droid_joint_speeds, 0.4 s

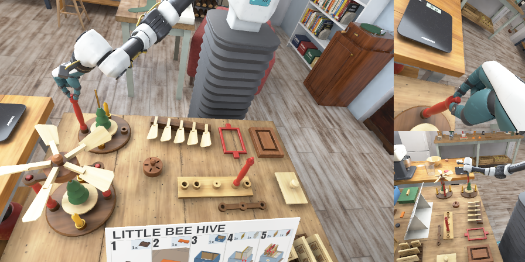R joints 27 44 60 0 -95 90, 378 -683 201, 1 -2 -100, -40 -92 1, 1, tips 16 34 124, 16 56 126, 7 45 62, -10 43 56, -22 42 51. Torso joints 441. Base. Camera 976 -423 714, -64 21 -74, 13 98 17

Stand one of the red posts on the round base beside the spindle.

[-0.01, 0.03, 0.09, 0.03, -0.09, -0.01, 1.00, 0.000, 0.000, 0.000, 0.000, 0.000, 0.000, 0.000, 0.000, 0.000, 0.000, 0.000, 0.000, 0.000, 0.000, 0.000, 0.000, 0.000, 0.000, 0.000]
